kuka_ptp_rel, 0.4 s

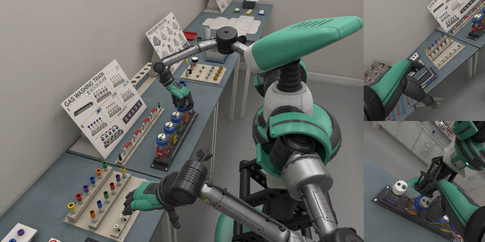R joints 112 47 -116 84 126 -104 -136, 441 -260 129, 0 -1 -100, -99 17 0, 41, tips 15 18 124, 24 74 125, 7 75 125, -10 41 58, -21 41 53. L joints 109 107 -74 116 105 -79 -8, 378 433 298, -1 0 -100, -94 34 1, 96, tips 15 12 123, 21 -106 124, 4 -106 125, -13 -107 122, -28 -104 102. Torso joints 238. Base. Camera 231 828 908, 15 -77 -62, -98 -18 -2

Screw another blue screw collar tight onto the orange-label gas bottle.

R: PTP_REL {A1 2.37, A2 12.17, A3 -1.11, A4 6.50, A5 6.87, A6 17.77, A7 30.82}
R: GRIP(25.9)
R: SET_ring({ring_x -0.5, ring_y 0.9, ring_z -1.0})
R: SET_little({little_x -0.3, little_y 1.1, little_z -1.5})
L: PTP_REL {A1 0.06, A2 -0.08, A3 0.13, A4 -0.07, A5 0.03, A6 -0.14, A7 0.04}
SET_torso({t1 -0.8})
